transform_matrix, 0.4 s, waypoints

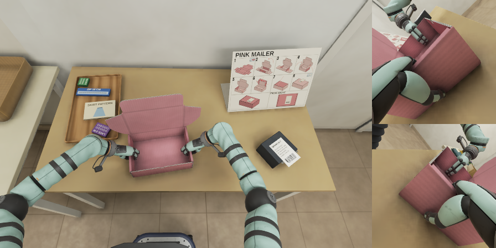R 522 -138 22, -2 14 -99, -13 98 14, 6, tips 13 32 103, 17 50 104, 4 52 104. L 501 113 20, 3 -15 -99, -20 97 -15, 6, tips 13 -28 104, 18 -46 105, 4 -46 105. Base. Camera 178 -86 897, 49 -4 -87, -1 -100 4
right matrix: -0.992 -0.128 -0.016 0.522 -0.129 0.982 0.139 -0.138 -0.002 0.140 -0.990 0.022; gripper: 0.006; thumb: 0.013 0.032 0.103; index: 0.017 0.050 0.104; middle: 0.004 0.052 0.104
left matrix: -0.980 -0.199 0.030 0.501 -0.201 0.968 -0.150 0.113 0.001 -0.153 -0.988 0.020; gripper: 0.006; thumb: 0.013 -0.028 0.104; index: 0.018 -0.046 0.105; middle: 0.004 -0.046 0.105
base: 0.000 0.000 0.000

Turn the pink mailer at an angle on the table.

right matrix: -0.992 -0.128 -0.017 0.522 -0.129 0.982 0.138 -0.139 -0.001 0.139 -0.990 0.022; gripper: 0.000; thumb: 0.014 0.039 0.101; index: 0.017 0.044 0.103; middle: 0.004 0.050 0.104
left matrix: -0.980 -0.199 0.029 0.501 -0.201 0.968 -0.147 0.115 0.002 -0.149 -0.989 0.019; gripper: 0.000; thumb: 0.014 -0.038 0.101; index: 0.017 -0.039 0.102; middle: 0.004 -0.042 0.103
